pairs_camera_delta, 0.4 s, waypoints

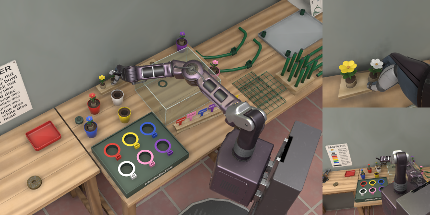R -217 -130 1923, -50 52 70, 1 -80 60, 22, tips 13 15 105, 13 64 105, 5 37 62, -8 34 56, -18 33 50. Base. Camera 1511, 3 -60 -80

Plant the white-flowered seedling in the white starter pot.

position x=+0 y=+0 z=+0 grip=-12 thumb thumb_x=+0 thumb_y=+10 thumb_z=+0 index index_x=+0 index_y=-8 index_z=+0 middle middle_x=+0 middle_y=+0 middle_z=-1 ring ring_x=+0 ring_y=+0 ring_z=+0 little little_x=+0 little_y=+0 little_z=-1 | base forward=+0 left=+0 turn_left=+0.0
